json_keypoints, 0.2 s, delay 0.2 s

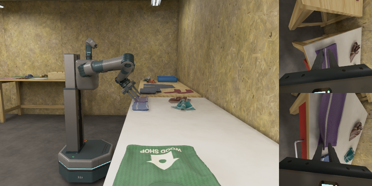R 543 -118 830, 66 -5 -75, 74 -6 66, 22. L 557 115 830, 67 -6 -74, 74 -6 67, 22. Base. Camera 586 -2059 1206, -1 99 -16, 100 1 0
{"right": {"points": [463.4, -111.8, 919.3, 527.3, -116.8, 815.6, 558.7, -119.3, 843.7]}, "left": {"points": [476.6, 121.6, 919.2, 572.1, 113.8, 844.0, 541.0, 116.1, 816.0]}, "base": [0.0, 0.0, 0.000]}

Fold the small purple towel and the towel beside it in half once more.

{"right": {"points": [447.5, -109.4, 933.6, 499.9, -113.4, 823.7, 534.2, -116.1, 848.2]}, "left": {"points": [461.5, 123.5, 934.3, 547.8, 116.3, 848.6, 513.8, 118.9, 824.3]}, "base": [0.0, -0.2, 0.000]}
